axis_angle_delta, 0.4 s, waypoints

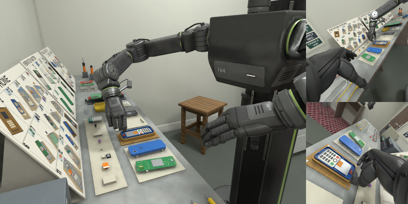R 486 -154 33, -6 2 -100, 18 98 0, 11, tips 15 23 90, 14 56 91, 5 36 62, -9 34 55, -18 33 50. L 389 200 136, -9 -41 -91, -76 62 -21, 81, tips 13 10 103, 18 -89 104, 3 -90 105, -11 -90 102, -24 -88 86. Base. Camera 704 434 353, -47 -81 -34, -86 51 -3

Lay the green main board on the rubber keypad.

right position: -0.5 5.0 0.6; rotation: -0.05 -0.01 -1.00 26.1; gripper: 2.4; thumb: -0.1 -0.9 0.1; index: -0.1 0.9 0.0; middle: 0.0 0.0 0.0; ring: 0.0 0.0 0.0; little: 0.0 0.1 0.0
left position: 0.0 0.0 0.0
base: 0.0 0.0 0.0
